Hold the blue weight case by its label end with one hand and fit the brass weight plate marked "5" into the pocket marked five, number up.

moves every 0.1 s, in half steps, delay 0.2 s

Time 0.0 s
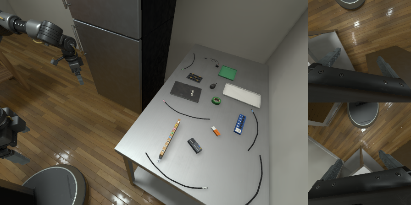C550 R402620301500600500453500588110e415556239 L399647419500600500453500588110e337570417

hold
R504500499500504500500 L501496492500504500500
R509500495500510500500e495496491 L502490482500512500500
R520500486500520500500e487490478 L505478460500526500500
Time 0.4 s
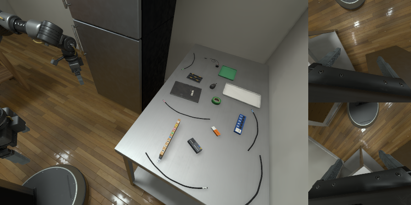C550 R402620301500600500453500588110e415556239 L399647419500600500453500588110e337570417

R531500480500532500500e478484469 L508466438500540500500
R544500473500546500500e472480462 L510452417500552500500
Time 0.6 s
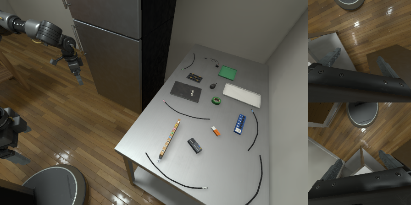C550 R403620300500600500457500590110e415555238 L399646417500600500457500591110e337570416

R554498466500556500500e467478460 L512444399500564500500
R563498463500564500500e462478461 L513440391500570500500
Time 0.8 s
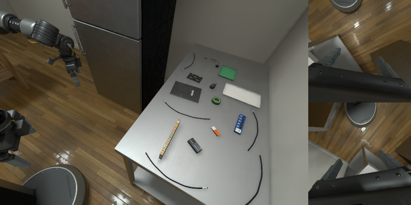C550 R407620298500600500468500595110e413554235 L400642410500600500472500596110e337567414

R567500462500568498500e470484466 L514438387500572500500
R567500462500568498500e475488475 L514438389500572500500
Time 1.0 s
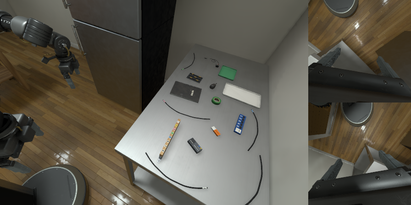C550 R414620294499600500494500600110e408551230 L402635397500600500500500600110e339560404

R567500462500568498500e490496481 L514438389500572500500
R567498464500568498500e502504484 L514440389500572500500
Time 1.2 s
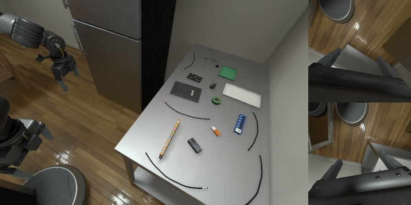C550 R419620291500600500512500599110e407550228 L403630388500600500519500598110e339558400

R567498464500568500500 L514438389500572500500
R567500464500568500500 L514440387500574502500
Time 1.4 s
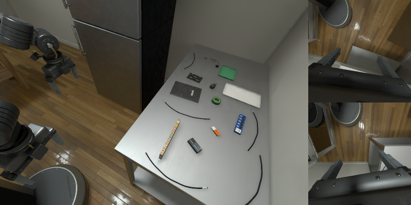C550 R428620286500600500540500592110e406550225 L405623375500600501548499588110e340552387

R565502462500566500500e500500496 L514440389498572502500
R559502465498560498500e496498500 L513444395498568500500
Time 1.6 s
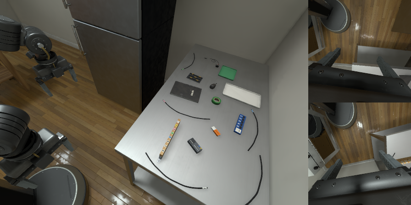C550 R434620283499600500560500580110e408551224 L406617364500600501569500573110e341549377

R548498472498550498500e500500502 L509450408500560500500
R534498482500538498500 L506460432500546500500
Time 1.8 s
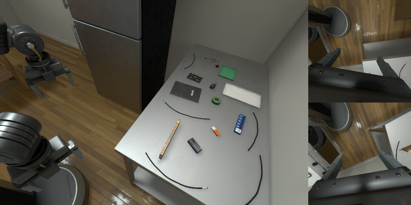C550 R441620279499600500576500565110e407551224 L408611353500600500584500554110e341546366

R526498489500526498500 L506472454500530500500
R515500494500514500500 L505486476498516500500
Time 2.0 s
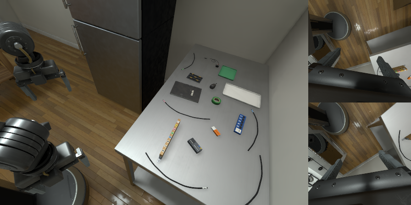C550 R445620277500600500585500553110e408551224 L409607345500600501592500538110e340546357

R506500499498506500500
L500498500
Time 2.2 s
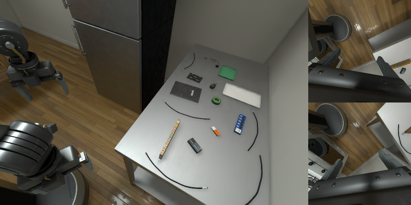C550 R446620276500600500587500549110e408552224 L409605342500600501594500533110e340545354

hold
hold
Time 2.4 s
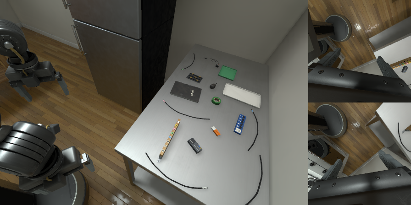C550 R447620276500600500588500547110e409552225 L409605342500600500595500532110e340546353

B501500501
B504500506
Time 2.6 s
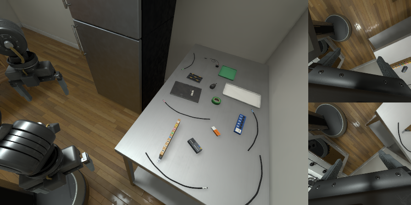C550 R446620276500600500588500547110e409552225 L409605342500600500595500532110e340546353

B510500514
B516500524
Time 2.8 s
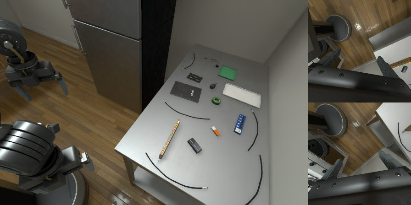C550 R447620277500600500588500548110e410552226 L409604342500600500595500532110e340546354

L503504508 B523501535
R503502506 B529501544
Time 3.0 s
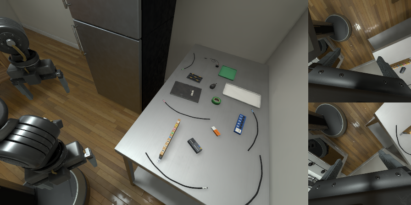C550 R450620283501600500586500551110e415552231 L410604347500600500593500536110e341546357

B536502551
B541502558
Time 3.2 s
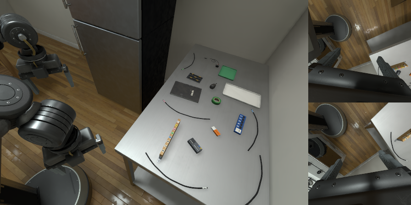C550 R456620296500600500583500556110e423552241 L412605357500600500591500542110e342545362

B544503564
R501500504 L500500504 B548503569
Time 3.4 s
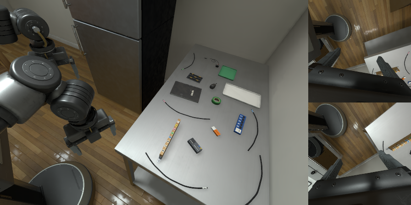C550 R462620313500600500577500563110e435552256 L413605371500600500587500549110e343545370

R499500506 B551503572
B554504577
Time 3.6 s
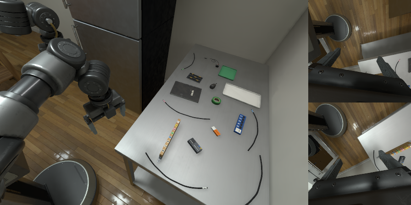C550 R468620335500600500570500571110e447552275 L413605387500600500581500558110e343545378

B555504581
B555504580
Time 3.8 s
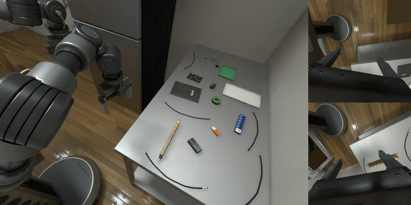C550 R472620360500600500561500579110e457552298 L411605405500600500574500567110e343545388

R496498501 B555504579
B554504579
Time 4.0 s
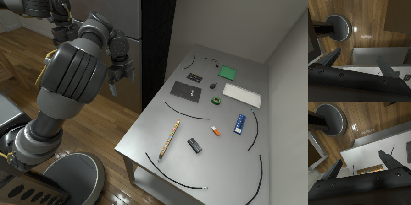C550 R472621387500600500551500586110e466552323 L407605424500600500565501576110e341545398

B552504575
B550504571
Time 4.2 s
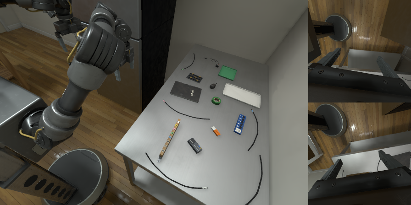C550 R469620412500600500541500591110e471552348 L400605441500600500555501583110e338545408

B545503564
B541503558
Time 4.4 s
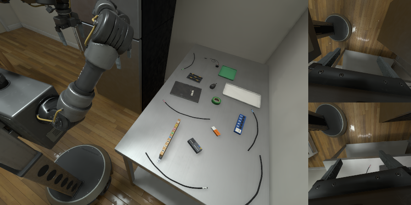C550 R464620436500600500530500595110e472552372 L392605457500600500546501589110e334545417

B536503552
B530502543
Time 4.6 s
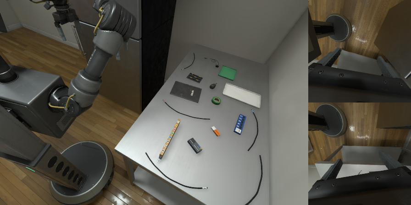C550 R458620455500600500521500598110e472552392 L383605469500600499537501593110e330545423

R501498494 B525502534
B519501526
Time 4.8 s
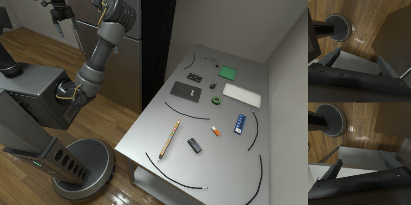C550 R451620468501600500514500599110e470552407 L376605477500600499530501595110e326545428

L502498496 B513501517
R503498492 L505498495 B506501509
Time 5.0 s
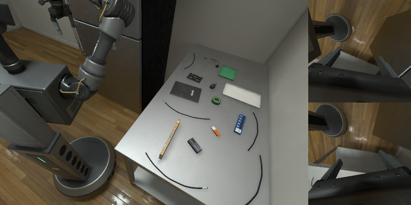C550 R448620475501600500510500599110e470552413 L373605481500600499527501596110e325545430

L503498494 B502501501
B504501493
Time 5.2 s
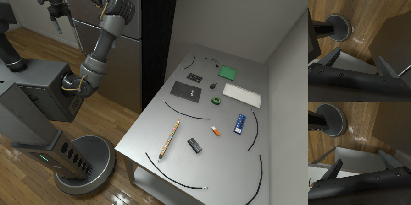C550 R447620479501600500509500600110e469552418 L371605484500600499525501597110e324545432

B509501486
B513501477
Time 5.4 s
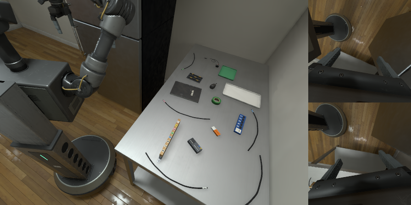C550 R448620478501600500509500600110e469552419 L372605483500600500526500597110e324546433

L501504508500502500500 B516500468
R504502502 L504502502 B520500460
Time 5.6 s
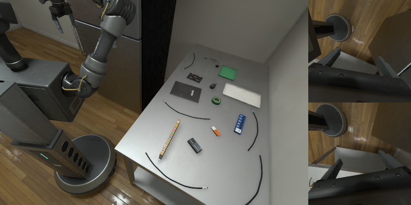C550 R451620478501600500512500599110e471552418 L376605486500600500529500596110e326545437

B525500454
B528499446
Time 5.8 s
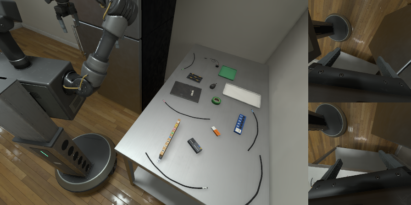C550 R455620478501600500516500599110e472552417 L380605489500600500533500594110e328545439

B531499437
R502502500 B534498433
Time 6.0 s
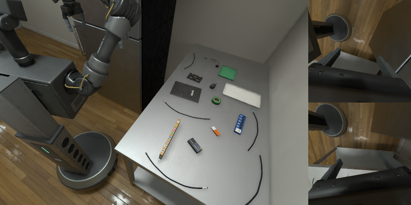C550 R465620477501600500524500597110e478552414 L391605493500600500541500591110e336545450

L504500500 B538498427
B540497423
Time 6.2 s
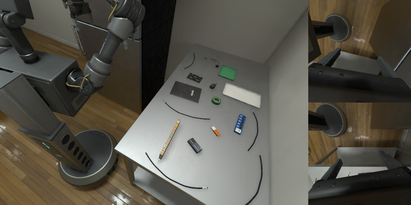C550 R472620475501600500530500595110e480552413 L400605496500600500546500589110e340545454

B542497420
R502500498 B543496418
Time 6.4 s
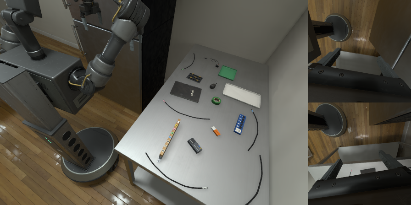C550 R487620469501600500542500591110e487552406 L418605500500600500558500582110e355546469

B545496415
B547495414
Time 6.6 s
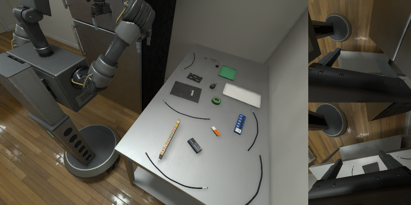C550 R499620463500600500553500585110e491552399 L434605502500600500567500574110e368546477

B548495413
B547495415
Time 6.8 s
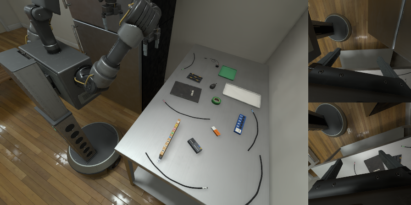C550 R511620454501600500563500577110e496552392 L451605501500600500576500565110e383546485

B548495416
R498498498 B549495416
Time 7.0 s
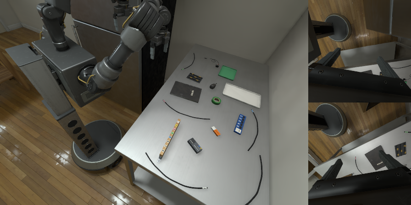C550 R519620447500600500570500571110e497552388 L465605499500600500582500557110e391546489

B548495418
L500500498 B546495420
